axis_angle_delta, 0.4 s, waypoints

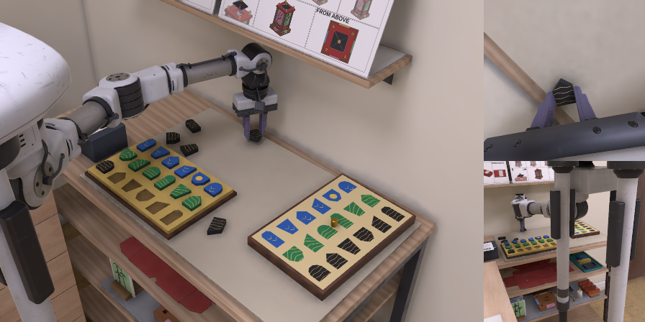R 920 -70 840, 1 0 -100, -78 62 0, 33. Base. Camera -192 -720 1722, 68 42 -61, 53 -85 1

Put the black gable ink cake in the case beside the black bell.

position: -3.1 1.8 1.1; rotation: 0.01 0.02 -1.00 22.1; gripper: 2.7
base: 0.0 0.0 0.0
